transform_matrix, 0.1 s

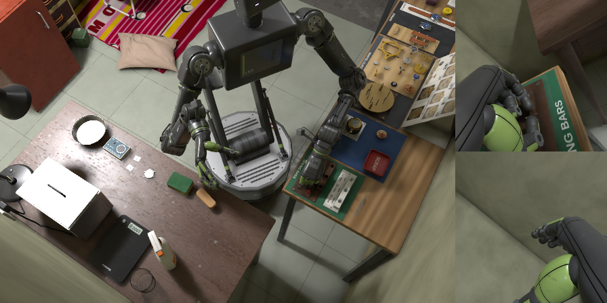R 491 -301 1249, 84 54 -7, 54 -84 5, 96, tips 15 -12 123, 21 106 124, 4 106 125, -13 107 122, -28 104 102. L 475 25 811, 3 -14 -99, -67 73 -12, 1, tips 17 -35 106, 19 -59 108, 6 -43 74, -10 -40 66, -21 -39 60. Base. Camera 951 -455 2338, -42 15 -90, 40 92 -3
right matrix: 0.029 0.543 0.839 0.491 0.084 -0.838 0.539 -0.301 0.996 0.055 -0.070 1.249; gripper: 0.096; thumb: 0.015 -0.012 0.123; index: 0.021 0.106 0.124; middle: 0.004 0.106 0.125; ring: -0.013 0.107 0.122; little: -0.028 0.104 0.102
left matrix: -0.740 -0.672 0.030 0.475 -0.669 0.730 -0.139 0.025 0.072 -0.123 -0.990 0.811; gripper: 0.001; thumb: 0.017 -0.035 0.106; index: 0.019 -0.059 0.108; middle: 0.006 -0.043 0.074; ring: -0.010 -0.040 0.066; little: -0.021 -0.039 0.060
base: 0.000 0.000 0.000

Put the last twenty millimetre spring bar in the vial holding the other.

right matrix: 0.028 0.543 0.839 0.491 0.084 -0.838 0.539 -0.301 0.996 0.056 -0.069 1.249
left matrix: -0.740 -0.672 0.030 0.475 -0.669 0.730 -0.139 0.025 0.072 -0.123 -0.990 0.810; gripper: 0.000; thumb: 0.017 -0.040 0.106; index: 0.019 -0.054 0.108; little: -0.021 -0.039 0.059
